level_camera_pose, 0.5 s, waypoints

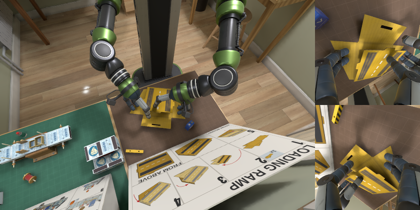R -62 529 238, 30 91 -29, -66 41 63, 72, tips 0 -42 146, 12 47 147, -12 47 147. L 45 537 255, -36 93 1, -93 -36 3, 88, tips 0 54 145, 12 -50 146, -12 -51 146. Base. Camera 1372, 0 90 44, 100 0 0
R484632310530591471434541563072t500500500i500500500m500500500 L511634314464593501407464503088t500500500i500500500m500500500 B500500500

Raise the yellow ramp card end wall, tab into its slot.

R490634288526596493407527526066i500495500m500494500 L511636314462593501407462503091t500500501i500495500m500497501
